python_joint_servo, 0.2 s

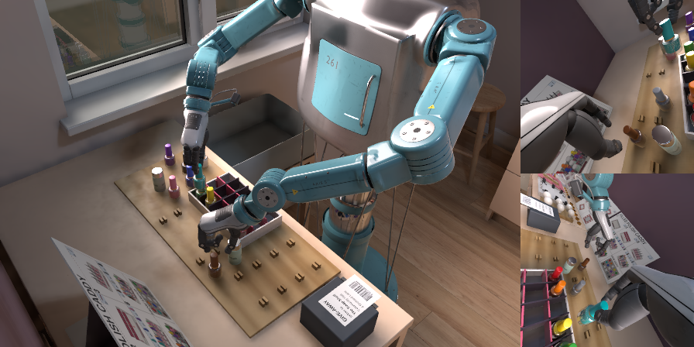R joints 43 37 -49 108 44 -67 15, 487 -123 176, 4 2 -100, 79 61 5, 6, tips 15 31 124, 16 59 126, 7 44 65. L joints 82 27 -108 75 70 -26 23, 577 86 125, 4 -4 -100, -76 64 -6, 17, tips 15 -24 125, 15 -69 126, 6 -43 74. Torso joints 396. Base. Camera 947 677 922, -49 -59 -64, -78 63 1
right.servo_j([0.749, 0.642, -0.852, 1.890, 0.763, -1.162, 0.265])
right.gripper.move(0.006)
right.move_thumb(0.015, 0.031, 0.124)
right.move_index(0.016, 0.059, 0.126)
right.move_middle(0.007, 0.044, 0.065)
left.servo_j([1.437, 0.464, -1.880, 1.310, 1.216, -0.461, 0.398])
left.gripper.move(0.017)
left.move_thumb(0.015, -0.024, 0.125)
left.move_index(0.015, -0.069, 0.126)
left.move_middle(0.006, -0.043, 0.074)
torso.move(0.396)
base.move(0.000, 0.000, 0.000)

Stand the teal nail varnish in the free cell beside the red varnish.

right.servo_j([0.736, 0.530, -0.914, 1.965, 0.631, -1.252, 0.382])
right.gripper.move(0.000)
right.move_thumb(0.015, 0.040, 0.122)
right.move_index(0.017, 0.051, 0.124)
right.move_middle(0.007, 0.045, 0.063)
left.servo_j([1.434, 0.463, -1.880, 1.308, 1.210, -0.461, 0.402])
